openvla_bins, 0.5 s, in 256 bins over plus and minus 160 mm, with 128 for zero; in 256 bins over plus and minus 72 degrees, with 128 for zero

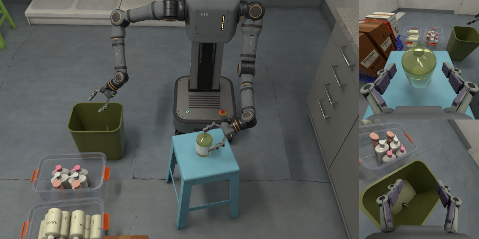R -488 -87 1983, -70 66 27, -66 -75 11, 80. L 135 102 1692, -88 45 17, -24 -71 66, 106. Camera 1844, 0 -68 -73

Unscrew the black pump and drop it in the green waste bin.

128 128 121 128 128 128 192 176 89 103 130 135 122 255
